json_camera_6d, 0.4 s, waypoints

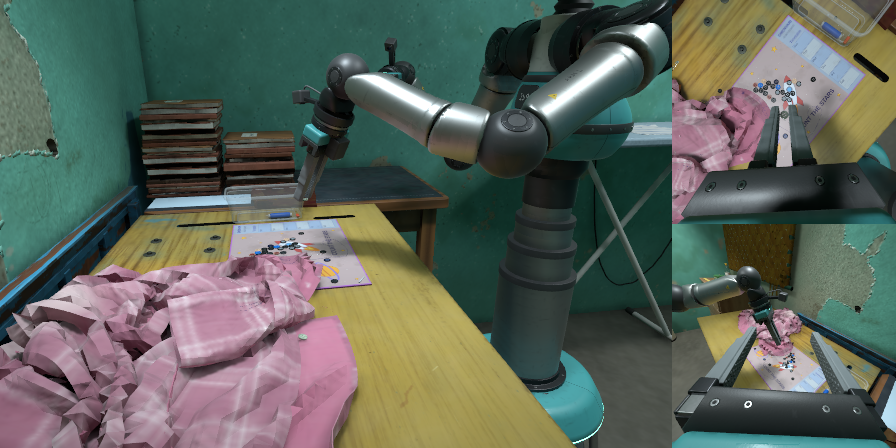R 49 -287 938, -52 41 -75, -85 -17 50, 80. L -60 -59 810, -34 76 55, 60 -27 75, 13. Camera 337, -1 -94 -33
{"right": {"position": [0.049, -0.287, 0.938], "rotation": [-0.074, -0.896, -0.437, -0.852, -0.171, 0.495], "gripper": 0.080}, "left": {"position": [-0.060, -0.059, 0.810], "rotation": [-0.725, -0.587, 0.359, 0.596, -0.274, 0.755], "gripper": 0.013}}

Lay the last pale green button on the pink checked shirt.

{"right": {"position": [0.049, -0.287, 0.938], "rotation": [-0.075, -0.896, -0.438, -0.851, -0.172, 0.496], "gripper": 0.080}, "left": {"position": [-0.052, -0.026, 0.718], "rotation": [-0.833, -0.522, 0.183, 0.387, -0.314, 0.867], "gripper": 0.000}}
